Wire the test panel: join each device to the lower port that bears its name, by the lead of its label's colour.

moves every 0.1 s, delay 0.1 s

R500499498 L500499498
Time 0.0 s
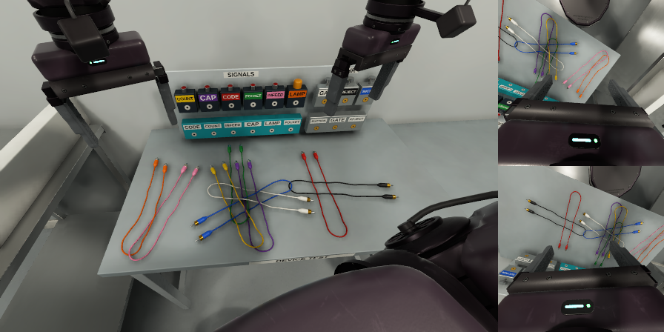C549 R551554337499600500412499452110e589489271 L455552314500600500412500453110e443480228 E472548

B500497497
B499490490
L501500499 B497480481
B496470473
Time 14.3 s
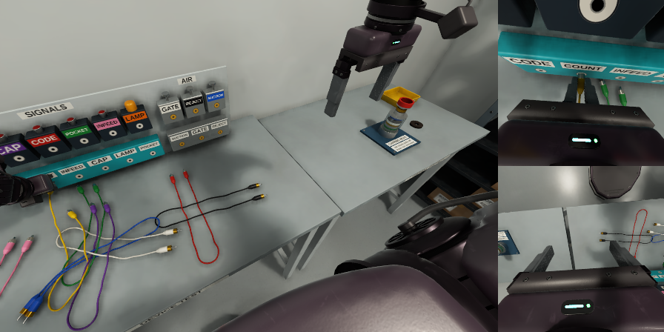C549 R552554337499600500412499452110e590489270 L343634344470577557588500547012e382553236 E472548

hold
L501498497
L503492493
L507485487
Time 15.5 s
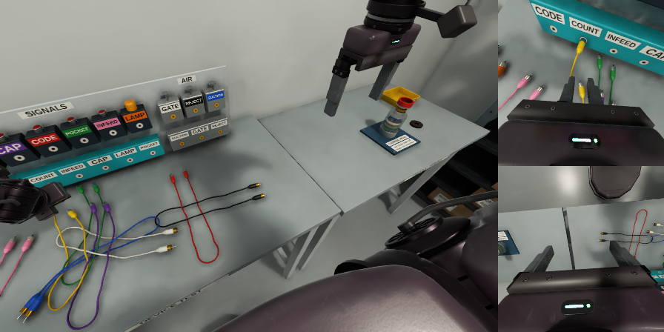C549 R552554337499600500412499452110e589490271 L363629326452576543567500574023e379549227 E472548

L519504485500489500500
L514502490500492500500
L507502495
L502501498
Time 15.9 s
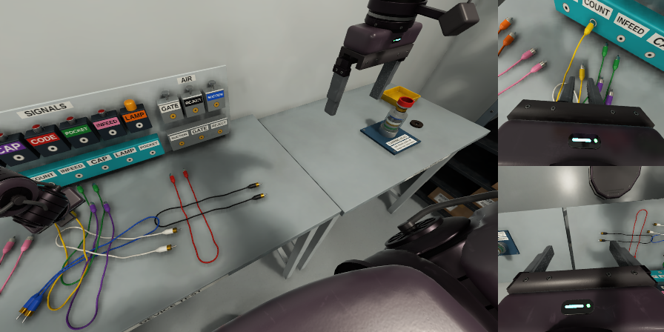C549 R552554337499600500412499452110e589489270 L371630321446576536556500583023e380549231 E472548

hold
hold
L496506503500499499500
L491514507
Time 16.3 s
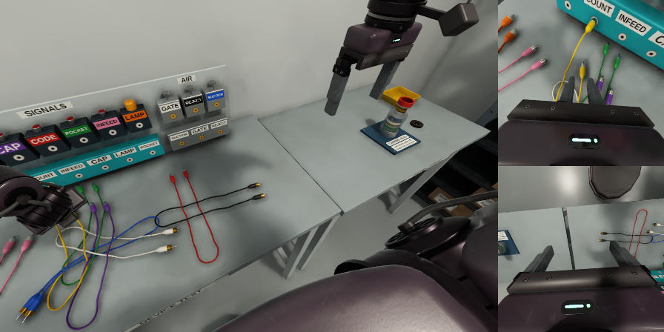C549 R552554337499600500412499452110e589489271 L370632321446577536555499584023e380550232 E472548

L488520510
L487521511500500500500
L488518509
L491513506
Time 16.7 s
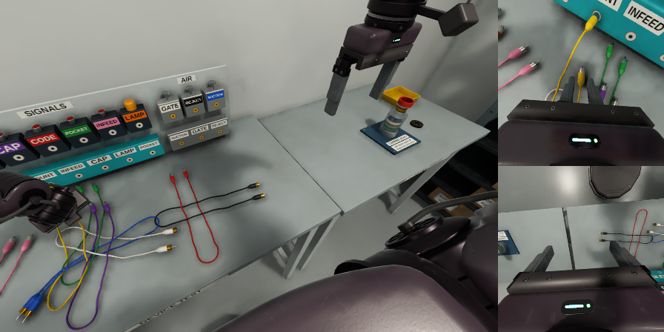C549 R552554337499600500412499452110e589489270 L364641326447577535554500584023e382554236 E472548

L493510504500500500500
L494508503
L496505501
L499501500
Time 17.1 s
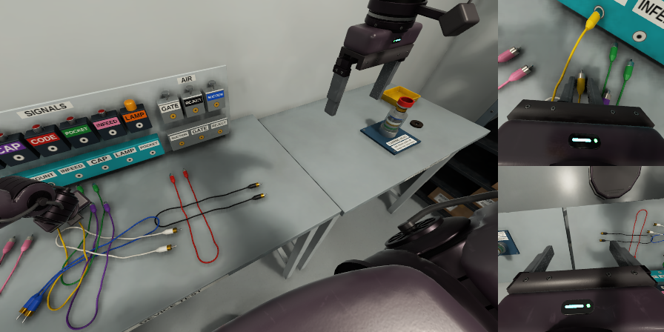C549 R552554337499600500412499452110e589489270 L362644328447577535554500584023e382556238 E472548

hold
L500500499500500500476
hold
hold
hold
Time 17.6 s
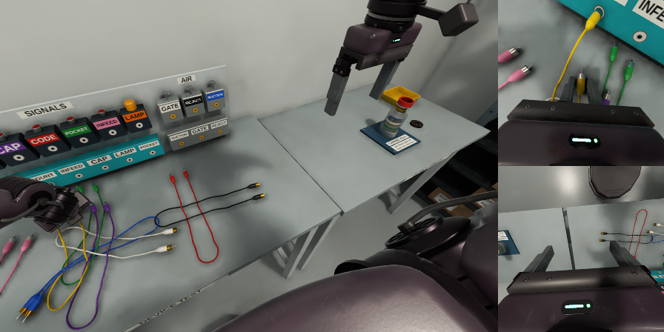C549 R552554337499600500412499452110e589489270 L362644328446577535554500584015e382556238 E472548

hold
hold
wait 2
L503489498501502500500
L506476496501504500500
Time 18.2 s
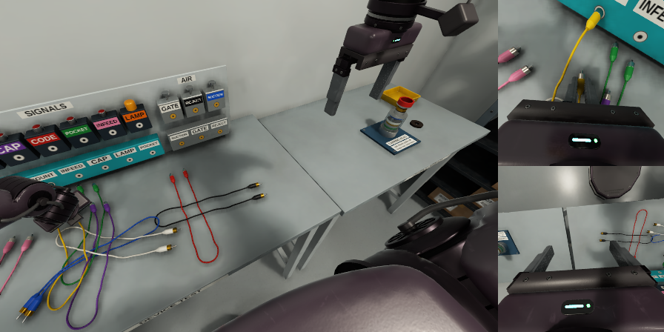C549 R552554337499600500412499452110e589489270 L362643327447577536555500583013e382555236 E472548

L506461493500506500500e492481485
L503453492500509500500e491477479
L490452493500511500500e491480473
L476458495500513500500e492484472
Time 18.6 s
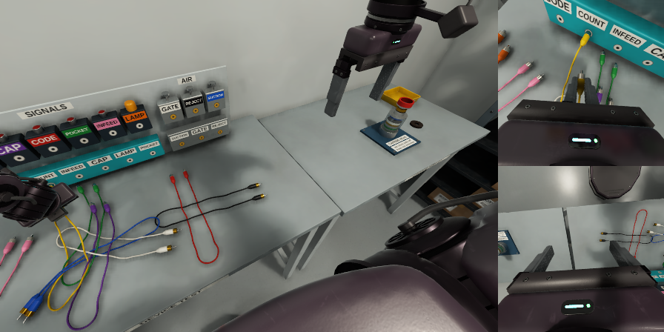C549 R552554337499600500412499452110e589489270 L362625325452577542566500575013e378547226 E472548

L464465499500514500500
L456471501500513500500
L453474501500513500500
L455474501501513500500
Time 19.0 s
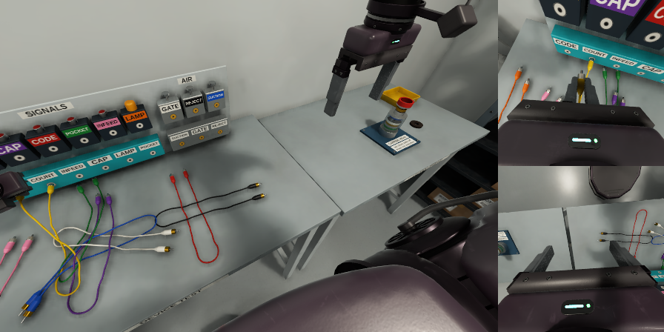C549 R552554337499600500412499452110e589489271 L347613325460577550578500562013e377543218 E472548

L460477503501512500500
L467481506500509500500
L477488510500505501500
L487495512
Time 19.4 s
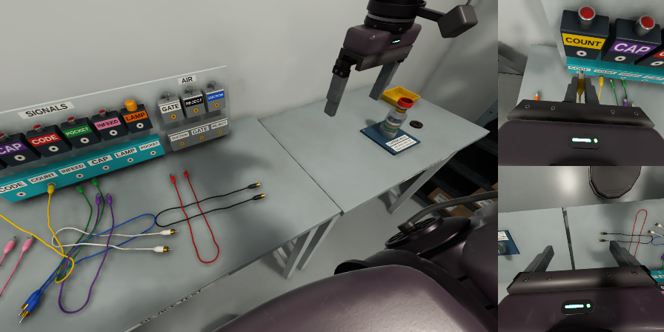C549 R552554337499600500412499452110e590489271 L329603328469577556587499548013e377541220 E472548

L495499508
hold
hold
L501498498
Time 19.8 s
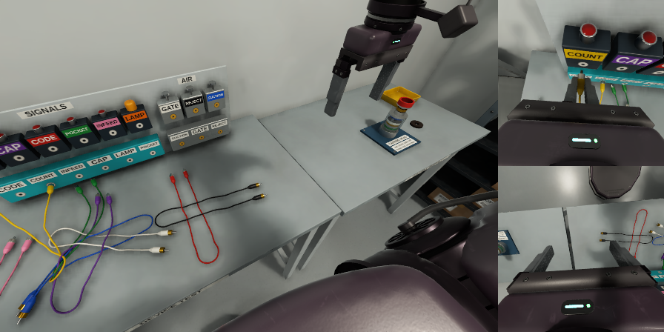C549 R552554337499600500412499452110e590489270 L327603330469577556587500549013e378541222 E472548

L501498499500501500500
hold
L500499501
L499499505500501500500
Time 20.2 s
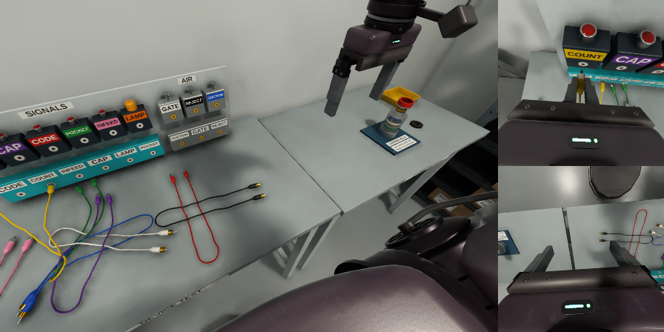C549 R552554337499600500412499452110e590489271 L327603331470577556588500548013e378541222 E472548

L498498507
L497498507
L497499507
L496499507
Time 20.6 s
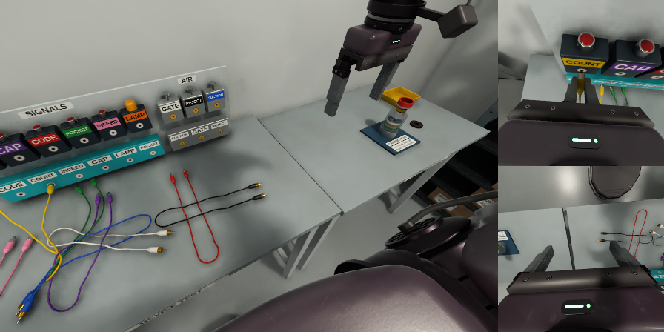C549 R552554337499600500412499452110e589489271 L325603334470577557588500547013e379541227 E472548

L495499509
L493500512
L493500512
L494499510
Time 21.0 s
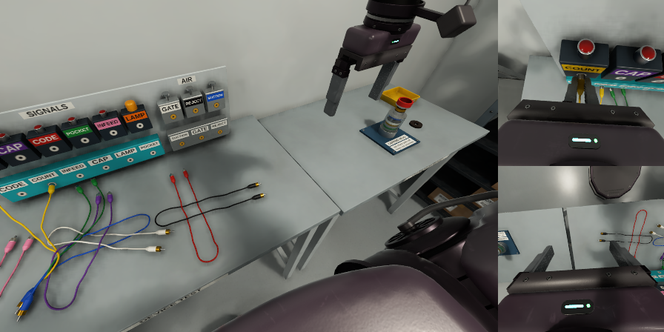C548 R551554337499600500412499452110e589489272 L323603338471577556589499546007e380542234 E472548

L499499502
L502499495
L504499492
L505499492
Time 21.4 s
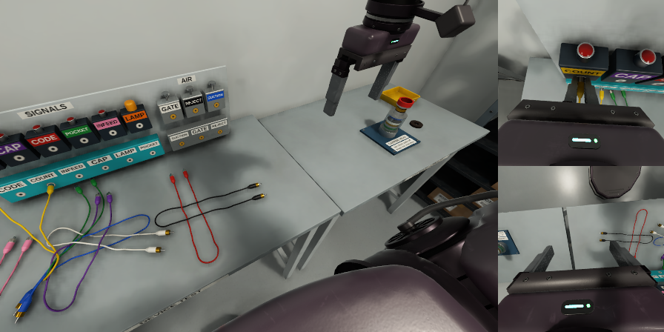C549 R552554337500600500412499452110e590489270 L325603336470577557588500547012e380542229 E472548

hold
hold
hold
hold
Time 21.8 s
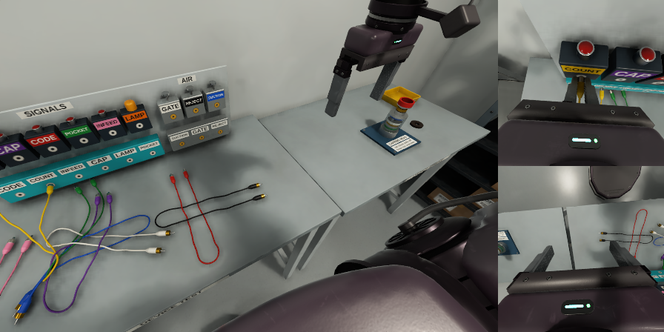C549 R552554336499600500412499452110e590489270 L325603335470576557588500547012e380542227 E472548

L500499500
L498499506
L494500512500499500500
L492500516
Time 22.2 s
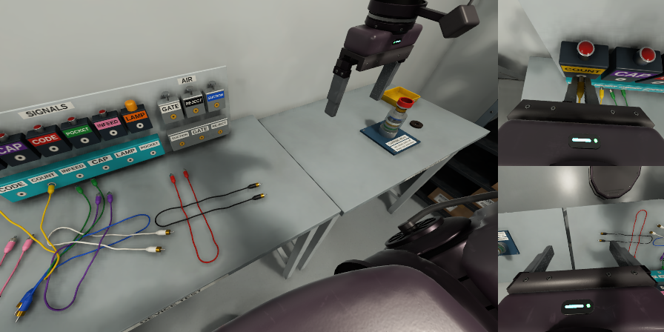C548 R552554337499600500412499452110e589489272 L323603338471578556588499547013e381542235 E472548

L492500514
L493500512
L496500504
L500500496
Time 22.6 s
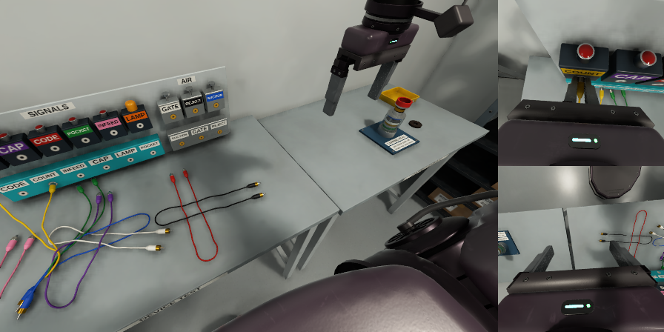C548 R551554338499600500412499452110e588489273 L323603338471578555588500547012e381542236 E472548

L502500496
hold
hold
hold
